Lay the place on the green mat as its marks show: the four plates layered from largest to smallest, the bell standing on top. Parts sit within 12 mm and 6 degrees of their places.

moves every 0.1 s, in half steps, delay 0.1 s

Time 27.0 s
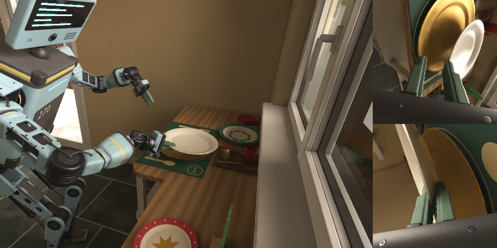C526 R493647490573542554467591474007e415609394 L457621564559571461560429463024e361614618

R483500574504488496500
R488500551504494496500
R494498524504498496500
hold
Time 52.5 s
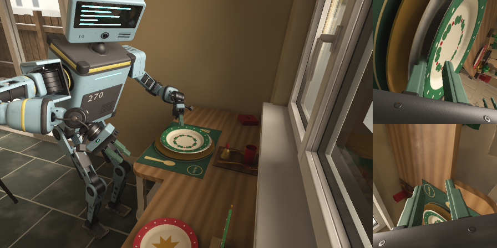C526 R452622423570571499429570499031e339570408 L504652552517561423514421440023e447626656

L499496510523500505500
L494496524
L491486533501500501503
L491468533
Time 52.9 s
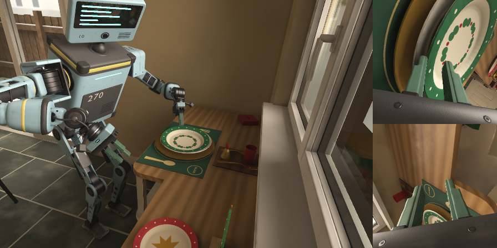C526 R452622423570571499429570499031e339570408 L503651555515572432516430430023e453622656

L494458524
L496460516
L499472510
L499488504
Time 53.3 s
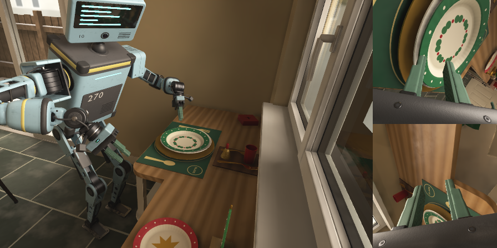C526 R452622423570571499429570499031e339570408 L502642560515571432516430430026e452615662

hold
L500500500
hold
R504494490500504497500 L506488497500498500500
R510486471498512493500 L518470492501494501500
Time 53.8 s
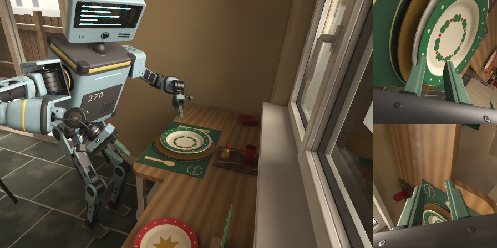C526 R453621422571571498429571500031e339570408 L502640560515571432516430431026e453615662

R515484451497522489500 L535450483500488500500
R517490440497528486500 L550438475500484500500
R520504434495528485500 L562436471501480499500
R521520433494530483500 L572442466501478499500
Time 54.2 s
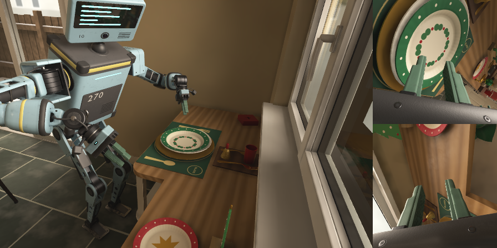C526 R457619410576563483438578510031e340571408 L512628555523572434524430432026e464613655

R520540434495530482500 L567458466500480500500
R519560436496528483500 L553474472500484500500
R516576441497526486500 L532488483499490499500
R514584450495522487500 L514494494499496499500
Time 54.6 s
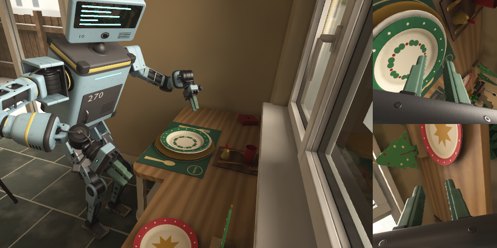C526 R460630397577554467449584519031e344576407 L523622550530572438532431435026e472615646

R511584459497520489500
R508580464497518492500e534548504 L499500501
R507568471497514492500e531538504
R506548479497510494500
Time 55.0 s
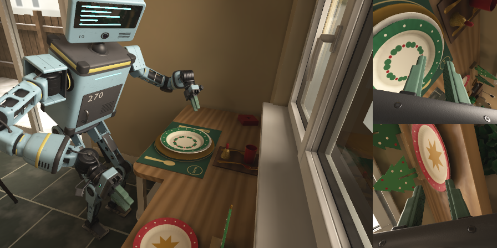C526 R463649388575547454460589523031e353589408 L524622549531572438532430436026e473615645

R504528487
R500510494500502500500
hold
hold
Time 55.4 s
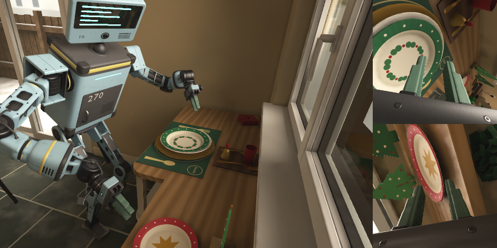C526 R463653386575546451461589524031e355591408 L524621549531572438532430436026e473615645

hold
R513510495
R526522489
R535528486
R533528484501498501500
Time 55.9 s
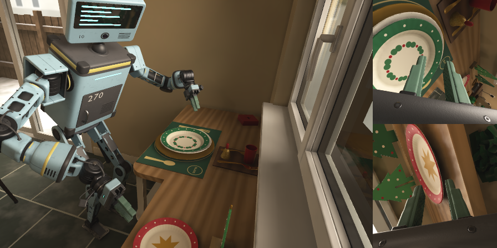C526 R467656384575546451461589524031e360594409 L524621550531572438532430436026e473615645

R531520485
R528512485
R524506486
R522502488
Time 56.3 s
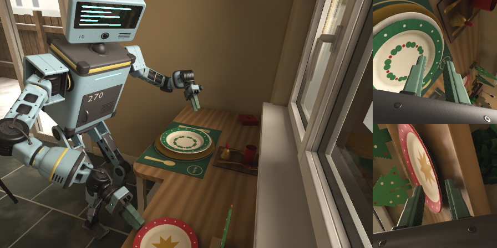C526 R473660381575546453460589524031e365596410 L524621550531572438532430436026e473615645

R521500486
R519500488
R511500491
R504500498
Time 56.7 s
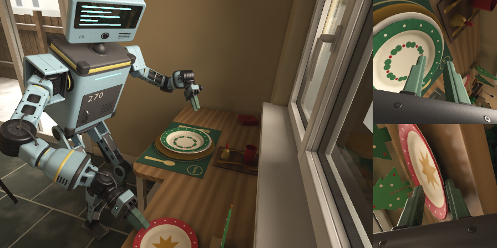C526 R478661378575546452460589524031e370597411 L524621550531572438532430436026e473615645

hold
hold
R500500500500500500469
hold
hold
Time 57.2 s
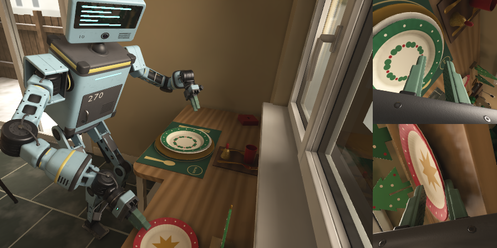C526 R478661378575546452460589524020e370597411 L524621550531572438532430436026e473615645

hold
hold
hold
hold
hold
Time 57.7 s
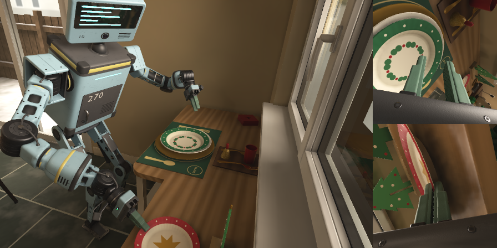C526 R478660378575546452461589524001e370597411 L524621550531572438532430436026e473615645

hold
R499478501497500494500
R498450509494500489500
R500428524495498493500e478466488
R505418545499494499500e484452485
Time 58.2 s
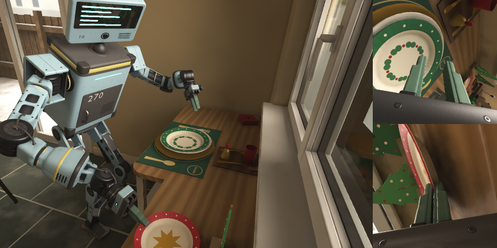C526 R478654380577541451465591521001e367596411 L524621549531572438532430436026e473615645

R509428570500490500500e488462489
R509450590500488500500e490474493
R508472600500484500500
R510492607500482500500
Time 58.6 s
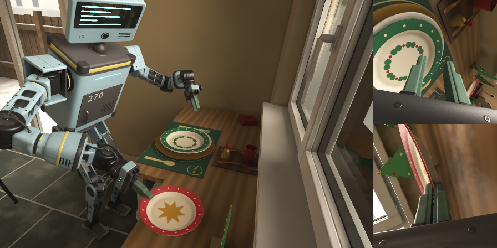C526 R480639396581540457464591518001e365588408 L524621550531572438532430436026e473615645

R510500610501482501500
R509500611501480501500
R509500611500480500500e523506505
R509502611500482500500e530506506
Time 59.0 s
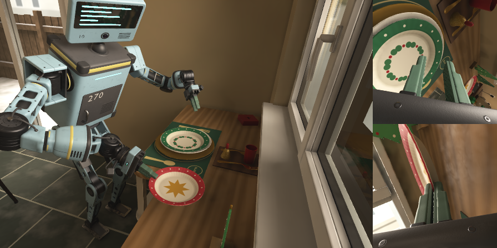C526 R481639424586541471461591512001e368590409 L524621549531572438532430436026e473615645

R510500610500482500500e536510508
R509502611501480501500
R507500610501480501500
R507500610500480500500
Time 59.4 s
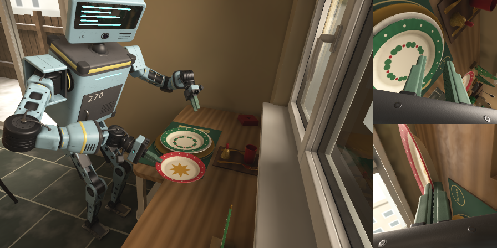C526 R483639446589542483459591508001e374592411 L524621549531572438532430436026e473615645

R509502611500480500500e550512519
R507502610499480501500
R507500610499480501500
R506502612501480501500
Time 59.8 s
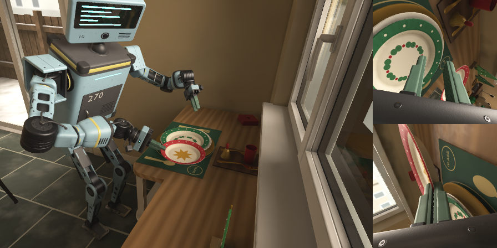C526 R485639470590542496458591501001e385595415 L524621550531572438532430436026e473615645

R506500612501480501500e558512534
R507502610501480501500e562508538
R507506610500480500500e560514544
R506512609499482501500e557520550
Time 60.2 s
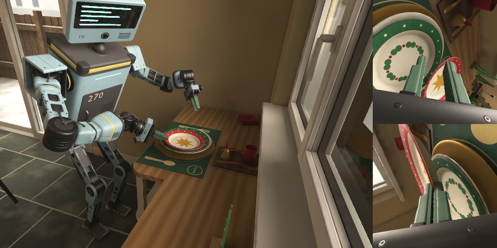C526 R486640498589543512457590494001e401599425 L524621550531572438532430436026e473615645

R506518600500486500500e553526554
R505526589501490501500
R503524568501494501500
R503516544500496500500
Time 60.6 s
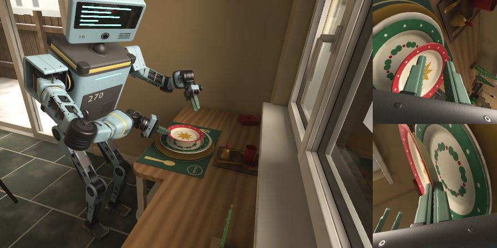C526 R487644517588544519457590491001e409604434 L524621550531572438532430436026e473615645

R501510520
R499504504
hold
R500500500
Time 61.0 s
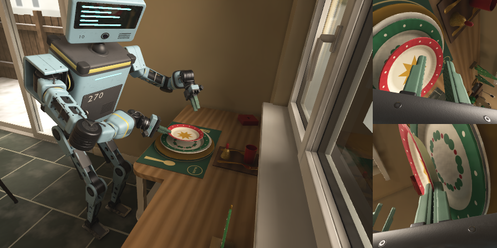C526 R487646520588544520457590491001e412607439 L524621549531572438532430436026e473615645

R501502501
R504518501500500503500
R504536501502500507500
R503540503502500507500
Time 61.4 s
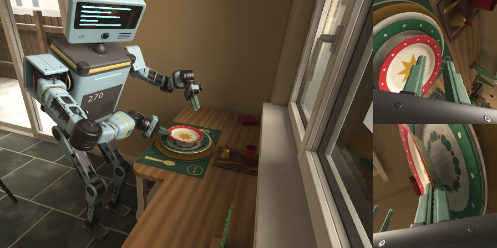C526 R488650521587546520455589491001e412608440 L524621550531572438532430436026e473615645

R501532501
R500518500
Re501496501
hold
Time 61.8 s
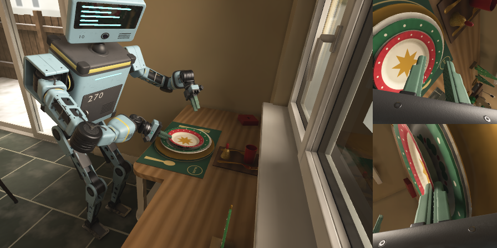C526 R488654521586547520454588491001e411611441 L524621550531572438532430436026e473615645

hold
R500502500499500501515
hold
R500500500
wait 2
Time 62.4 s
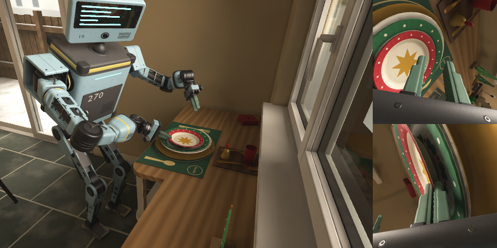C526 R488654521586547520454588491001e412610441 L524621550531572438532430436026e473615645

hold
hold
hold
hold
R501498499499500507500
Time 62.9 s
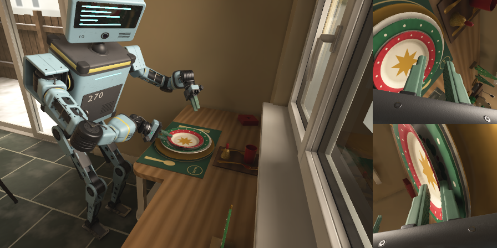C526 R488654521586547520454588491016e412609441 L524621550531572438532430436026e473615645

R503498500496500516507
R503496503492500523500
R501496501493500529510
R501494499493500529500
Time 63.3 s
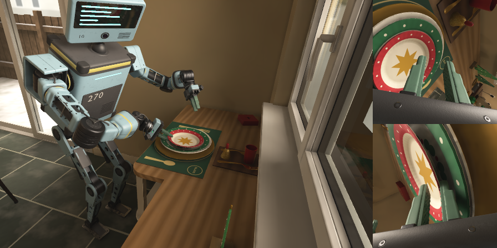C526 R488654521580557518445582488016e415604442 L524621549531572438532430436026e473615645

R497494500493500526500
R484496496495500514500
R470494494497500506500
R466478493
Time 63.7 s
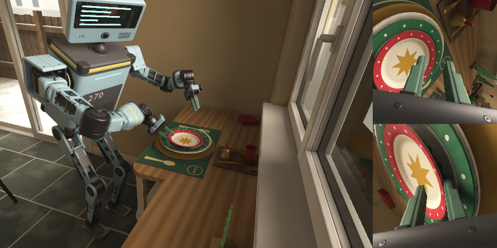C526 R487652521569570515431571484026e420596443 L524621550531572438532430436026e473615645

R471458493e495472482
R480456495e498468485
R487464499
R494480500
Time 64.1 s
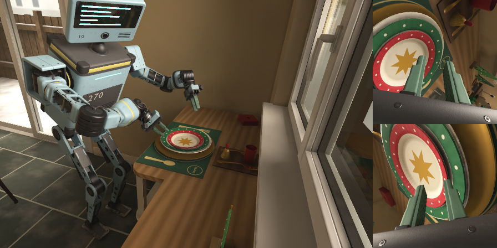C526 R481645519569571515431571484026e419591439 L524621550531572438532430436026e473615645

hold
hold
R500502500
hold
hold
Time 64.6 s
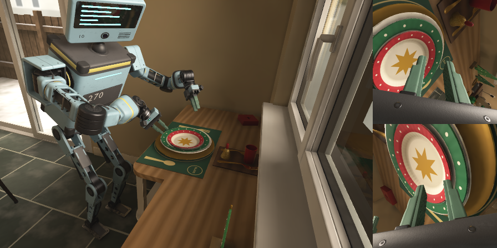C526 R480643519569571515431570484026e419590439 L524621550531572438532430436026e473615645

R494490480 L508488488504504496503
R487480458500502500500 L516476477509508490506
R480468433500504500500 L523466464515514484500
R475462417500506500500 L528458455519518479505
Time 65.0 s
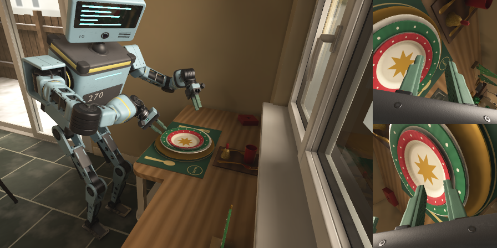C526 R478640513569571514431570485026e416588435 L526618546532573440526432431032e476614641

R472458409500506500500e432458432 L533452452520518478500
R471458408500506500500e424456435 L533456452520518478503
R471462408500506500500e417464443 L533466452522518476500
R471468405500506500500e407466444 L533476452522518476503
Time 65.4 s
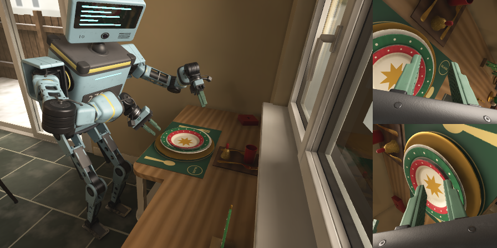C526 R472630493570571511430571488026e401580421 L534608535536576446504441419040e488609627

R471478402500504500500e402472453 L532492451520518478500
R468482399500504500500e395476460 L533504449520520478500
R469486398500506500500 L535518450522520476500
R469490401500506500500 L535530450520518478500
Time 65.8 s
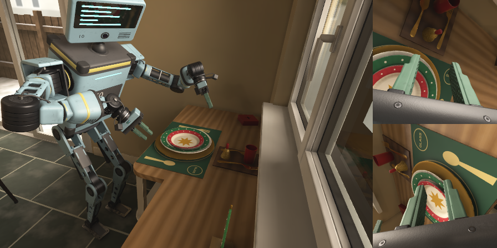C526 R465626471570571508430571491026e379573410 L541607524542578454482457412043e494604613

R469490398500506500500 L535544450520518478500
R469492398500506500500 L533556449519520477503
R470492399500506500500 L533568449519520477500
R469492401 L533578449520518478500
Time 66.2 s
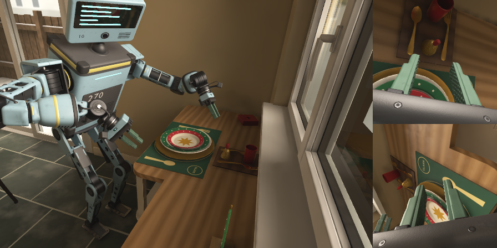C526 R458624448571571505430571494026e357572406 L549618513549577459463476410046e495604603

R471492405500504500500 L532580453520518478500
R474492413500506500500 L529574456518518478500
R479494434 L523558467512512484500
R487496455500502500500 L515538478508508491500
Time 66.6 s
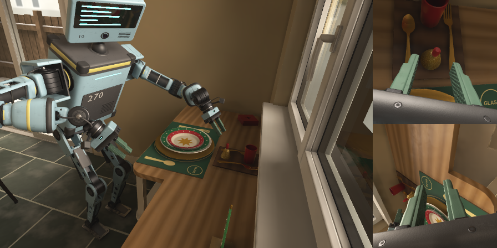C526 R452622427571571503429571497026e339572408 L556636502556574464448497415046e493607591

R493496478 L507520490504504496500
hold
R500500500
hold
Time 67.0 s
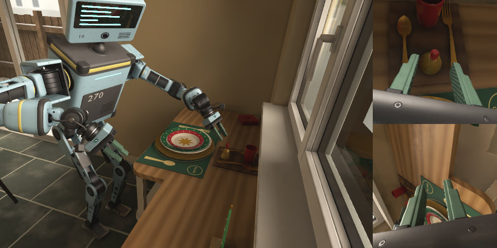C526 R451621424571571502429571497026e337572408 L557638501557574464446500416046e493608590

L503502500
L512514492
L522528485
L523534483
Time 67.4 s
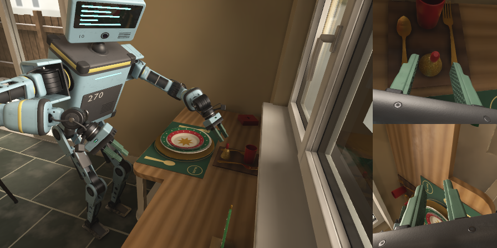C526 R451622424571571502429571497026e337572408 L559641500557574464446500416046e493608589

L522530485
L519526488
L514520491
L507512495
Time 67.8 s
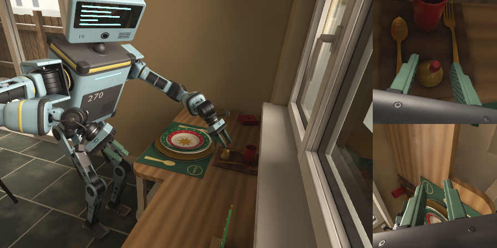C526 R451622424571571502429571497026e337572408 L564647497557574464447500415046e491608583

L503504497
hold
hold
L499500501500500500460
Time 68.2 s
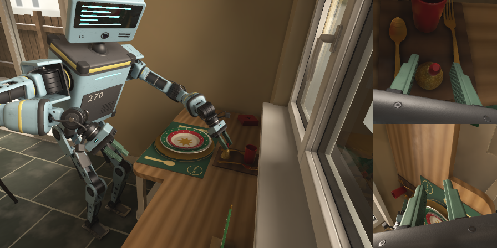C526 R451622424571571502429571497026e337572408 L564648496557574464447500415046e491608581

L500500503500500500460
L501500501500500500460
L500500500500500500472
hold
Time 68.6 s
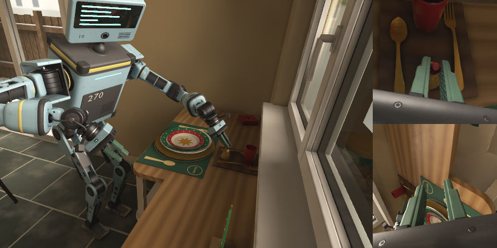C526 R451622424571571502429571497026e337572408 L564648497557574464447500416014e491608581

hold
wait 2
L496474502
L489448506
L475426512500502500500
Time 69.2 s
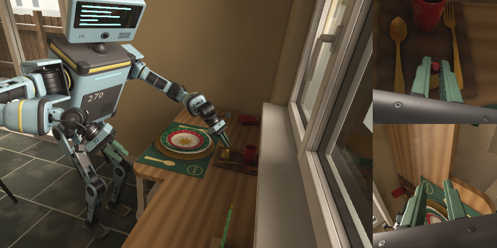C526 R451622424571571502429571497026e337572408 L564646497557574464447500415013e491608582

L458420522501506501500
L442430531501508501500
L429452535500510500500
L429478535500510500500
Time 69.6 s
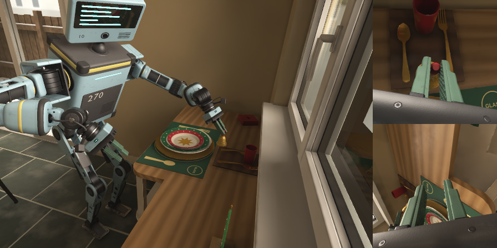C526 R451622424571571502429571497026e337572408 L555630501555574462444500417013e494605591

L433492534499510501500
L424500539500512503500
L410502545501516501500
L406504546500516500500e489506574
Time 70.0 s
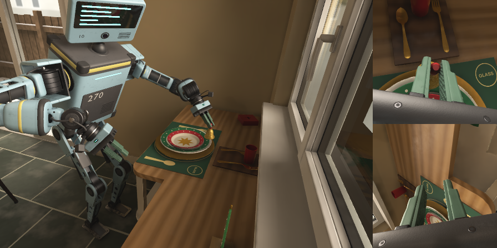C526 R451622424571571502429571497026e337572408 L539627509552574458437500422013e493607605

Re501490499 L404510548499516501500
L410526545500514503500
L420538540501510501500
L440540529500506500500
